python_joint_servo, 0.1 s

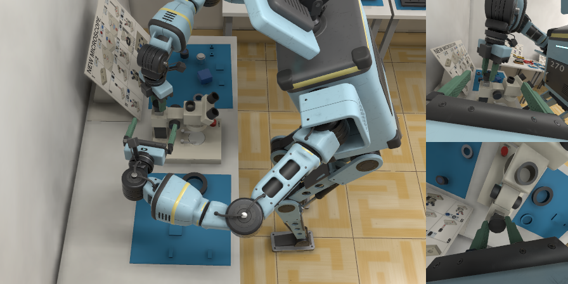R joints 130 -2 -106 65 -71 82 -155, 544 53 230, 0 -1 -100, -64 77 -1, 35. L joints 90 48 -63 76 -24 77 -87, 542 183 291, -18 -98 -9, -98 18 0, 110. Torso joints 410. Base. Camera 370 1084 1585, 0 -55 -84, -100 -1 1
right.servo_j([2.273, -0.041, -1.843, 1.143, -1.237, 1.427, -2.707])
right.gripper.move(0.035)
left.servo_j([1.575, 0.842, -1.104, 1.326, -0.414, 1.345, -1.516])
left.gripper.move(0.110)
torso.move(0.410)
base.move(0.000, 0.000, 0.000)

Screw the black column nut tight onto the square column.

right.servo_j([2.262, -0.042, -1.848, 1.144, -1.246, 1.416, -2.704])
right.gripper.move(0.025)
left.servo_j([1.575, 0.842, -1.104, 1.324, -0.414, 1.346, -1.517])
